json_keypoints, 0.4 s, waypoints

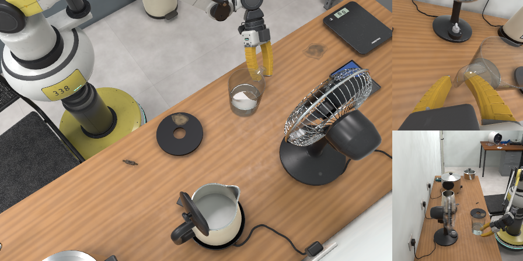R 551 586 74, 65 -23 -73, 3 -94 33, 32. Camera 989 101 1036, -38 17 -91, 56 83 -8
{"arm": {"points": [473.6, 613.7, 161.5, 550.1, 610.5, 65.6, 551.9, 561.3, 82.8]}}

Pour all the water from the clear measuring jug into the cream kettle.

{"arm": {"points": [472.8, 614.0, 161.7, 550.0, 595.8, 71.0, 550.6, 576.6, 77.7]}}
